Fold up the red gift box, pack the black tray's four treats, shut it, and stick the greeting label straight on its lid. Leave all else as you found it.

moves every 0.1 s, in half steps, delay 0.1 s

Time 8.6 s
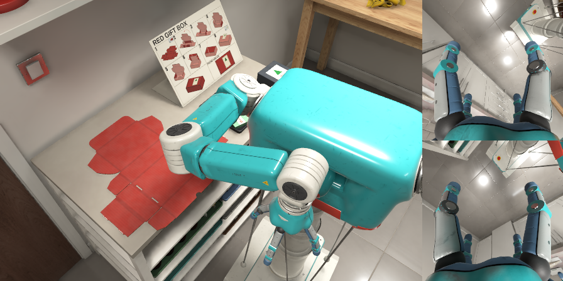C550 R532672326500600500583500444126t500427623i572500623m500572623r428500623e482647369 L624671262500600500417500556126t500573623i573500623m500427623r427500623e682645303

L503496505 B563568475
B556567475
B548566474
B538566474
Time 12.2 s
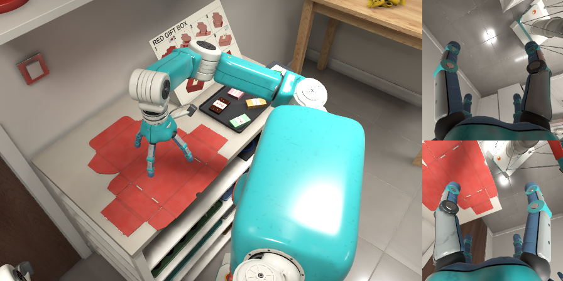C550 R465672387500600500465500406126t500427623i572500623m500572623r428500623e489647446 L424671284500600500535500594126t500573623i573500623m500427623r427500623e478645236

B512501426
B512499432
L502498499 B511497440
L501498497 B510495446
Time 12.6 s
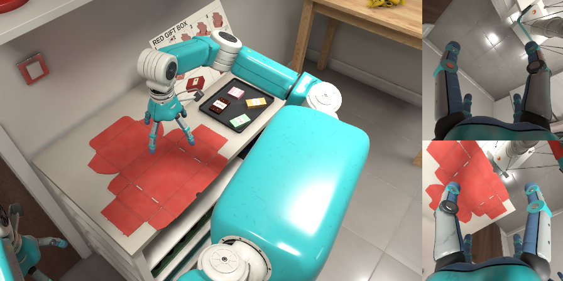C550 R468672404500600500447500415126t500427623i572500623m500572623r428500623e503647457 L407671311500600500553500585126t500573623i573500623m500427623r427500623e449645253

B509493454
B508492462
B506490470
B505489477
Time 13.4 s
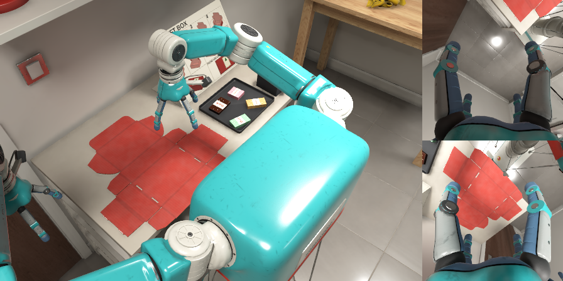C550 R472672420500600500431500427126t500427623i572500623m500572623r428500623e519647465 L394671340500600500569500573126t500573623i573500623m500427623r427500623e422645278

hold
L501498499
hold
hold
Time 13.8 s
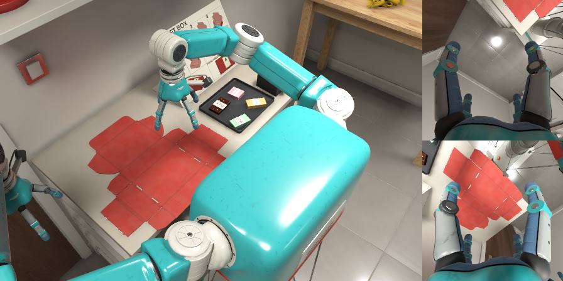C550 R472671419500600500431500428126t500427623i572500623m500572623r428500623e519647465 L394671340500600500568500573126t500573623i573500623m500427623r427500623e422645278

hold
hold
hold
hold
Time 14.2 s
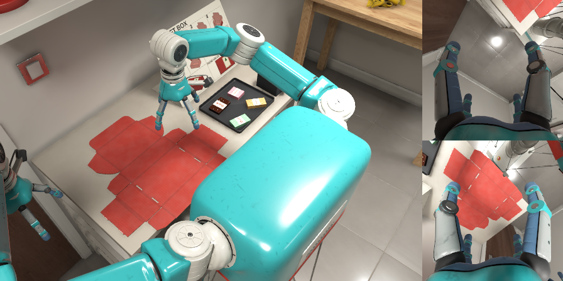C550 R472671419500600500431500428126t500427623i572500623m500572623r428500623e520647465 L394671340500600500569500573126t500573623i573500623m500427623r427500623e421645279

hold
B500500500
B496500507
B489500519
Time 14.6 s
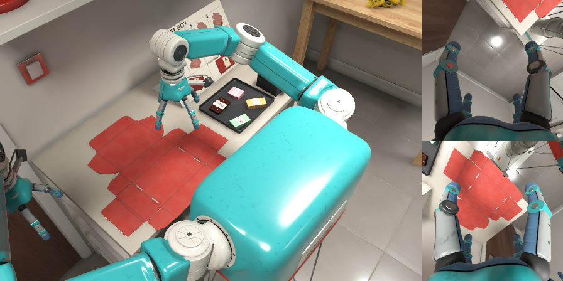C550 R472672419500600500431500428126t500427623i572500623m500572623r428500623e520647465 L394671340500600500569500573126t500573623i573500623m500427623r427500623e421645279

B486500527
B489502517
hold
hold
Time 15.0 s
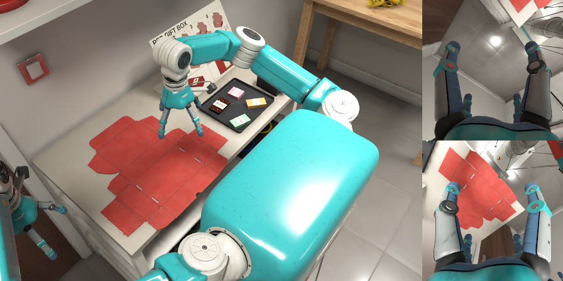C550 R475671412500600500435500424126t500427623i572500623m500572623r428500623e519647461 L401671328499600501565500576126t500573623i573500623m500427623r427500623e430645270

hold
hold
hold
hold
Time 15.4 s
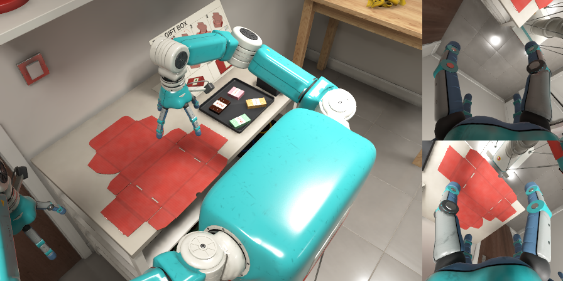C550 R474671412500600500435500424126t500427623i572500623m500572623r428500623e518647460 L400671328500600500564500577126t500573623i573500623m500427623r427500623e431645269

hold
hold
hold
hold
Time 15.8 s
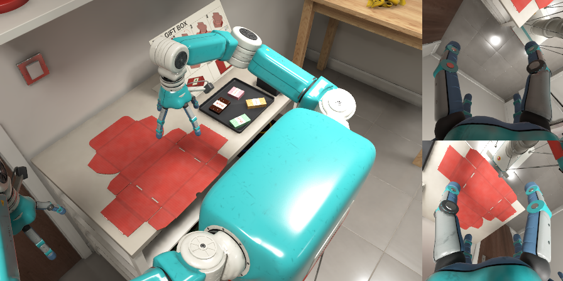C550 R473672412500600500435500424126t500427623i572500623m500572623r428500623e518647460 L400671329500600500564500577126t500573623i573500623m500427623r427500623e431645269

Lt500502499i501500499m500499499r499500499 B500500500
Lt500510495i510500495m500490495r490500495
Lt500521487i522500487m500478487r478500487
Lt500527481i528500480m500472480r472500480
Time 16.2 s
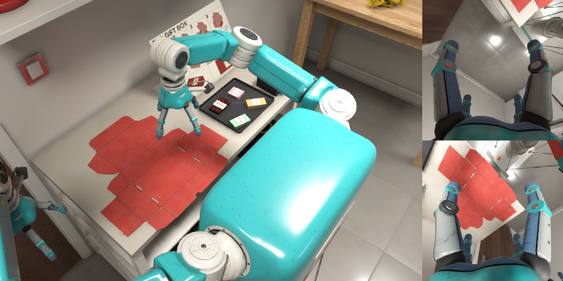C550 R473672412500600500435500424126t500427623i572500623m500572623r428500623e518647460 L400671329500600500564500577126t500579620i578500621m500422621r422500621e431645269

Lt500521482i523500480m500477480r477500480
Lt500512487
Lt500506493
hold
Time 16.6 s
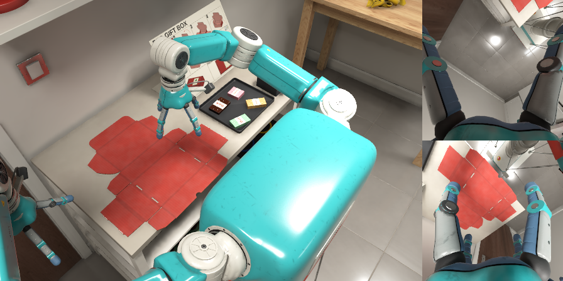C550 R473671412500600500435500424126t500427623i572500623m500572623r428500623e518647460 L400671329500600500564500577126t500602603i602500602m500398602r398500602e431645269

hold
Rt500498499i502500499m500502499r498500499
Rt500490495i510500495m500510495r490500495
Rt500479487i522500487m500522487r478500487
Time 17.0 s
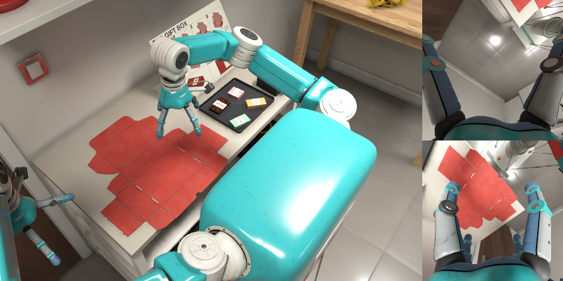C550 R473671412500600500435500424126t500426623i573500623m500573623r427500623e518647460 L400671328500600500564500577126t500605599i603500601m500397601r397500601e431645269

Rt500473480i528500480m500528480r472500480
Rt500478481i523500480m500523480r477500480
hold
hold
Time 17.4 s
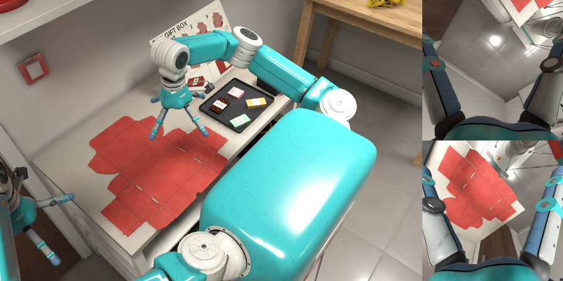C550 R473671412500600500435500424126t500399603i600500605m500600605r400500605e518647460 L400671328500600500564500577126t500605599i603500601m500397601r397500601e431645269

hold
hold
R504522517t500505505i495500504m500495504r504500504e515500521 L513522518500484500500
R510546536499500498500t500511509i490500508m500490508r510500508e533498543 L524548537497468500500
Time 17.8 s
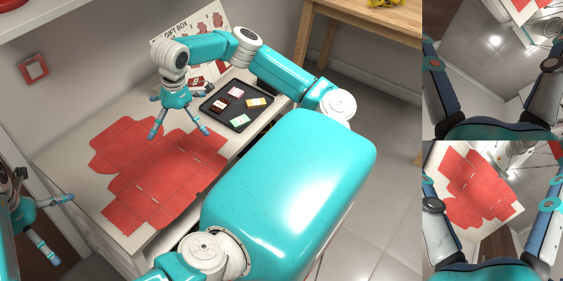C550 R473671412500600500435500424126t500396600i602500602m500602602r398500602e518647460 L400671328500600500564500577126t500605599i604500601m500396601r397500601e431645269

R512554545497500497500t500509507i492500507m500492507r508500507e539498546 L527558548497464500500
R509552545497500497500t500503501i497500502m500497502r504500502e536498540 L526556546497464500500
R509552542i501500498m500501498r499500498e529516538 L528556542499464498500
R512554542499500498500t500498496i505500495m500505495r495500495e525528536 L528556542500464500500
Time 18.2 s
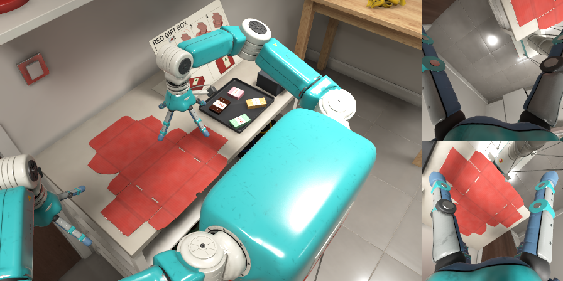C550 R475684422502600499435500424126t500409613i591500613m500591613r409500613e526647469 L405685339500600498539502592126t500605599i604500601m500396601r396500601e428647272

R511554543497500497500t500505503i514500486m500514486r486500486e524536535 L527556545498462501500
R511554543t500508506 L527556545497462500500
R511554541499500498500t500513509 L526556543499464498500
R509552542497500497500t500514509 L526556543498464501500
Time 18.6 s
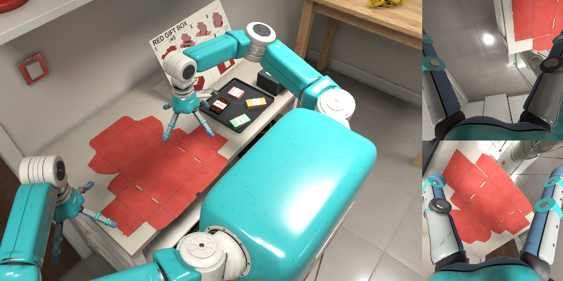C550 R478697432503600497435500424126t500413615i600500605m500600605r400500605e531654477 L411698349501600497512503599126t500605599i604500601m500396601r396500601e423650279

R511552543t500508505i504500496m500503496r497500496 L526554543498462501500
R511554543499500498500t500506502i495500506m500495506r506500506 L526556543499462498500
R511554541499500498500t500499500i499500500m500501499r499500499 L526556543499464498500
R512552542497500497500t500500501i491500507m500493505r507500505 L526556543498464501500
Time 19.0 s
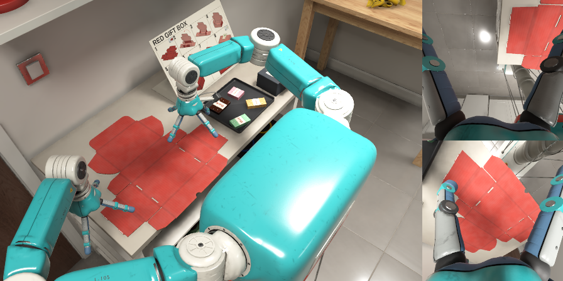C550 R480709441505600495435500424126t500425621i600500605m500599606r402500607e536662483 L417711359503600496484504599126t500605599i604500600m500396600r396500601e418655288

R511552543t500499500i487500509m500490507r506500504 L526554543498464501500
R511554543499500498500t500503501i487500509m500489508r509500506 L528554542497464500500
R509554542499500498500i488500508m500488508r511500507 L526556543497462500500
R509552542499500498500t500501500i488500508m500489507r511500507 L526556543498462501500e490528553
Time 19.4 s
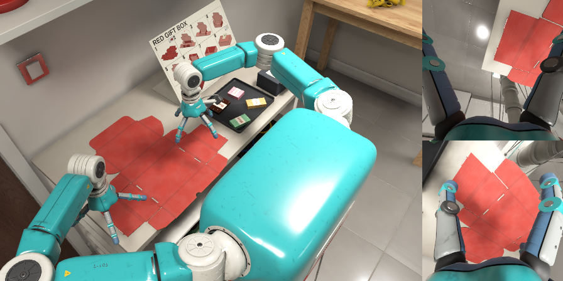C550 R482722451507600494436500424126t500425622i587500614m500590612r409500612e542670486 L422724369504600495458506590126t500605599i604500600m500396600r396500600e414661299

R511552541499500498500t500499500i488500508m500490507r510500507 L526554543500464500500
R510552536499500498500i495500503m500488507r512500507 L526554543500464500500
R509550532499500498500i494500503m500495503r510500506 L525558542497464500500
R508548528499500498500t500502501m500494503r505500503 L522558539498468501500
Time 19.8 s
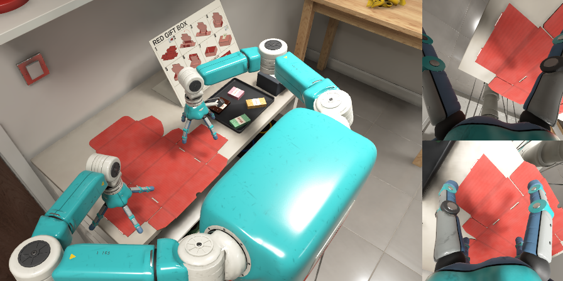C550 R484734460509599493436500423126t500424622i576500622m500577621r422500620e547676489 L428737379505600495434507575126t500605599i604500600m500396600r396500600e413668310

R504546517r504500502 L518558527500478500500
R504538507t500509503i483500505m500483506r515500505 L510552512500488500500
R503520500t500523505i461500506m500462506r538500506 L503530503
Rt500499500i502500500m500501500r498500500 L500508500
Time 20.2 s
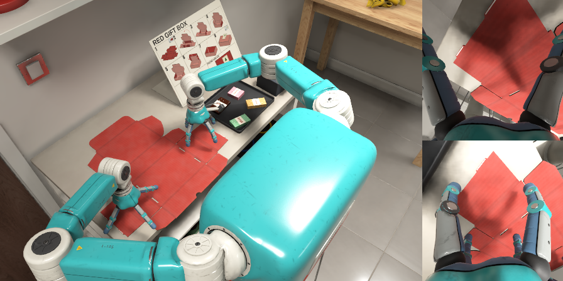C550 R485744463509599492436500423123t500431624i566500625m500567625r433500625e548681489 L431750384506600495424508564126t500605599i604500600m500396600r396500600e413677318

R500498500i514500496
Rm500520495
Rr492500497
Rt500499499
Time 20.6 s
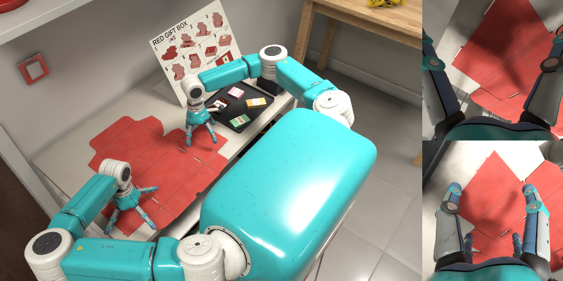C550 R485744463509599492436500423126t500428624i570500624m500570624r429500624e548682489 L430750384506600495424508564126t500605599i604500600m500396600r396500600e413678319

R503494497 L503494497
R503492497
L502494499
hold
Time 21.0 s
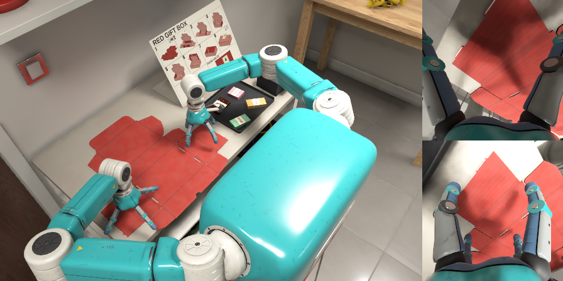C550 R485744463509599492436500423126t500428623i572500623m500573623r428500623e548682489 L431750384506600495424508565126t500605599i604500600m500396600r396500600e413678318

hold
hold
R506514498 L499512496
R512528498 L495524491
R509528498 L496524493
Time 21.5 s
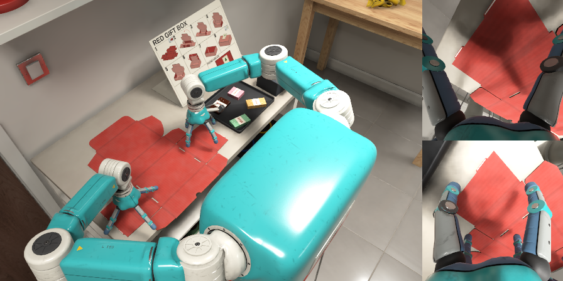C550 R485745463509599492436500424126t500428623i572500623m500573623r428500623e549682489 L430751384506600495424508565126t500605599i604500600m500396600r396500600e413678318

R503518500 L500518497
R502512499 L503512500
R503508497 L504508499
R510502494 L510502497
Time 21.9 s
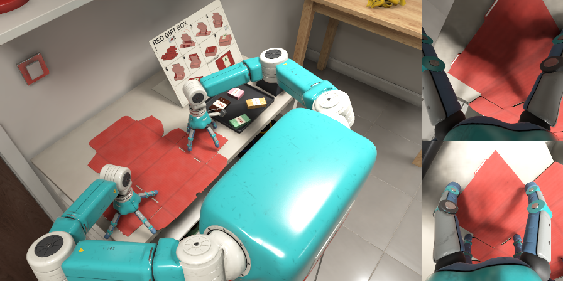C550 R486750463509599492436500423126t500428623i572500623m500573623r428500623e549685489 L430755383506600495424508565126t500605599i604500600m500396600r396500600e413681318

R518498487 L519498494
R524498485 L526498494
R525498486 L528498492
R522498489 L523498493
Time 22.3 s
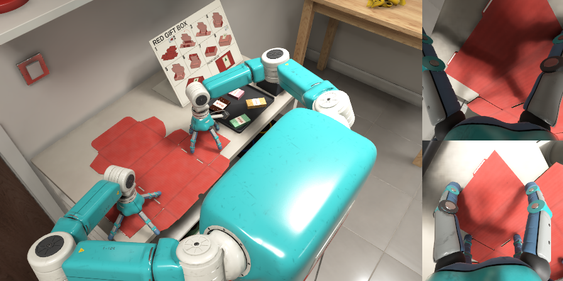C550 R489751461509599492436500424126t500428623i572500623m500573623r427500623e552686490 L433756383506600495424507564126t500605599i604500600m500396600r396500600e413681318

R518496493 L515496496
R508494504 L500494497
R499490511 L487490498
R496476508 L487476498
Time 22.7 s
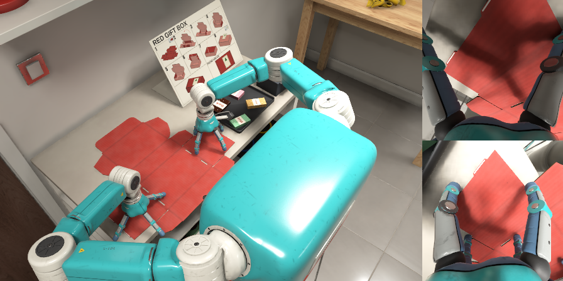C550 R493750460509599492436500424126t500428623i572500623m500573623r427500623e554686491 L436756382506600495424508565126t500605599i604500600m500396600r396500600e413681318

R498466501 L496466498
R502474499 L502474499e498482501
hold
hold
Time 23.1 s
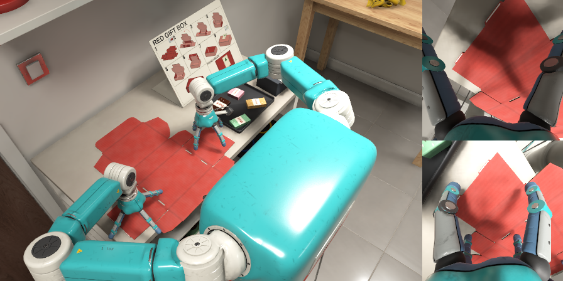C550 R492746461509599492436500423126t500428623i572500623m500573623r427500623e554683491 L434751382506600495424508565126t500605599i604500600m500396600r396500600e413678317

hold
R502496499
R500494494500498500500 L499496498
R495484478501492502500 L484488506501500502500
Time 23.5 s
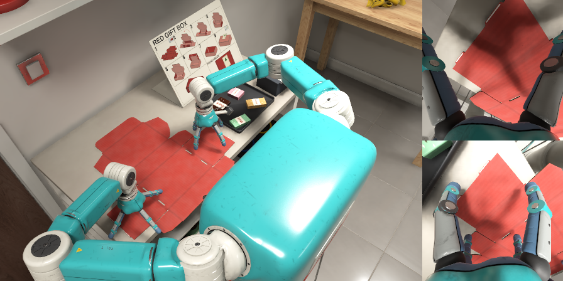C550 R492746462509599492436500423126t500428623i572500623m500573623r427500623e554683491 L434751382506600495424508565126t500605599i604500600m500396600r396500600e413678317

R488476455500484503500 L467478510503502503500
R481482435501474504500 L453480513503504503500
R476494419502468506500 L445488518505504503500
R475502411502466506500 L437494522505504503500
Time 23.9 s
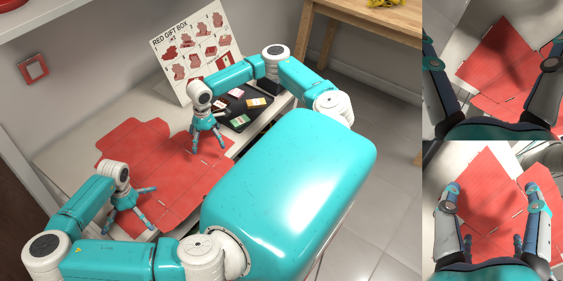C550 R489742453508599493445499416126t500428623i572500623m500573623r427500623e549682489 L428748384504600496425506566126t500605599i604500600m500396600r396500600e413676317

R475502411501466504500 L433496520504504505500
R475502411501466504500 L433498520504506505500
R475502411502466506500 L432498521507506505500
R473500413502464506500 L432498521507504505500
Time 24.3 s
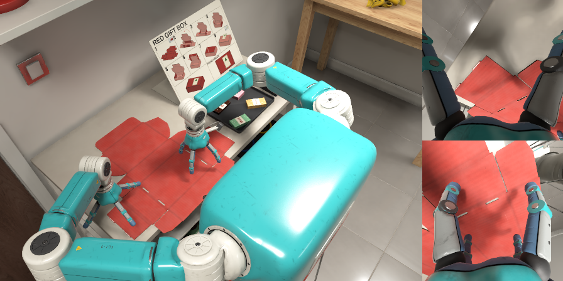C550 R484743436506600496466498406126t500428623i572500623m500573623r427500623e536685481 L415747388502600499427502568126t500605599i604500600m500396600r396500600e413676318

R474500414502466506500 L433498520504504505500
R474502414501466507500e446500446 L433498523504506505500
R477504414500466506500e449500443 L433498523505506506500
R483514436501476504500e463506453 L433498520505504506500
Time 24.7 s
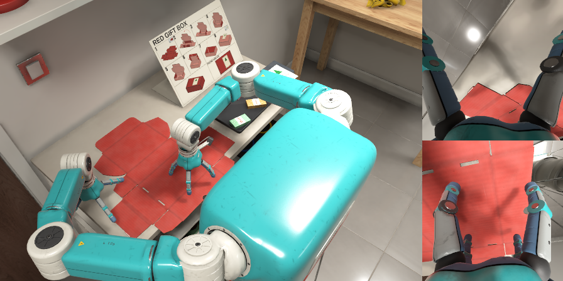C550 R477744415502600499495499400126t500428623i572500623m500573623r427500623e523685470 L397748393499600503430498571126t500605599i604500600m500396600r396500600e414678323

R489526459500484503500 L435498519505504506500
R496526483 L440502519504504505500
R499522496 L450510519504504505500
R502518499 L469522510
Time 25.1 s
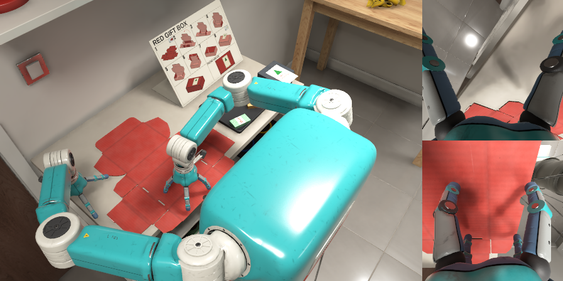C550 R474749405500600499509499400126t500428623i572500623m500573623r427500623e518687462 L383748398496600506433493573126t500605599i604500600m500396600r396500600e415680330

R503516497 L488528502
R502508499501500502500 L497518500
hold
L502498499
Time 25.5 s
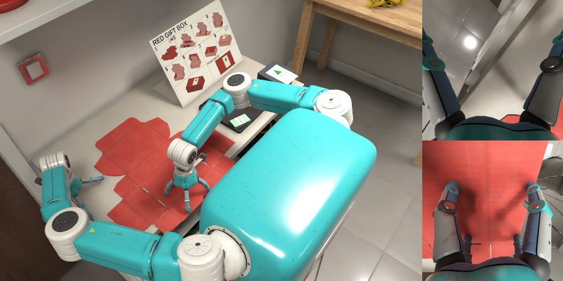C550 R474752405499600499509500400126t500427623i573500623m500573623r427500623e518689462 L379754399495600507433492574126t500605599i604500600m500396600r396500600e417683334

L502498499
R503502500501500502500
R504498499509500511500
R506494498519500523500t500501501
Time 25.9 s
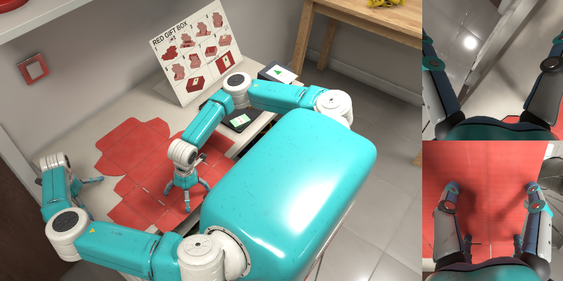C550 R474752405499600500509500400126t500427623i573500623m500573623r427500623e518689462 L378754399495600507433491574126t500605599i604500600m500396600r396500600e417683334

R507494496525500526500i499500501
R509494495525500529500m500499501
R509496495525500529500
R507498496523500527500 L504498502
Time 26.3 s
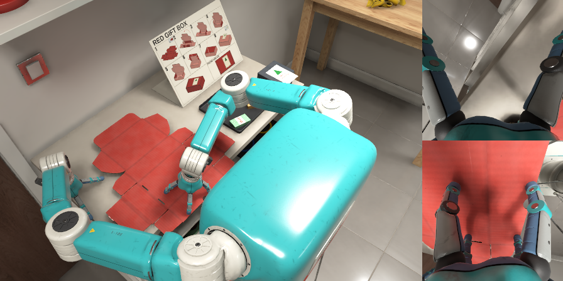C550 R475751404481597515507517402126t500428624i573500623m500574623r427500623e516686460 L379754399495600507433491574126t500605599i604500600m500396600r396500600e417683334

R504498499516500518500t500499499 L516498513500502500500
L529500525500504500500
R501498502 L534500531500504500500
L533500530500504500500
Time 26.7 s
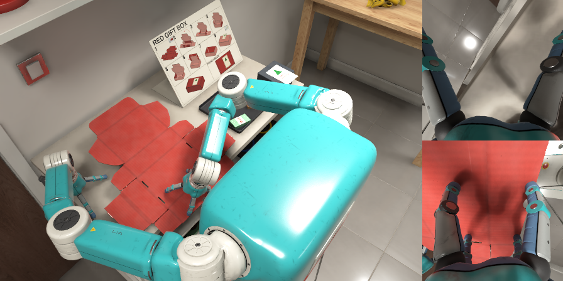C550 R475750403469592525505528404126t500427623i573500623m500573623r427500623e514685457 L382754402495600507434491575126t500605599i604500600m500396600r396500600e417684336

Rm500498500 L534500531502506499500
Ri498500500 L535500536502510499500
L534498537502510499500
R500500503500500500500 L531498534502508499500
